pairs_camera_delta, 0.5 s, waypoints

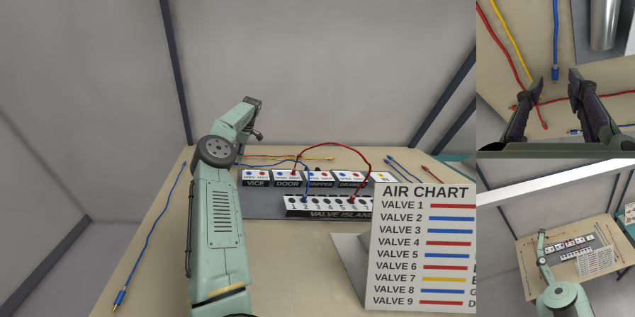R 4 -18 814, -20 78 60, -24 55 -80, 40. Base. Camera 514, 0 -82 -57

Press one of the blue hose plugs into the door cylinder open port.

position x=+1 y=+19 z=+14 rotation rx=+0.0 ry=+0.5 rz=+0.4 grip=-17 | base forward=+0 left=+0 turn_left=+0.0
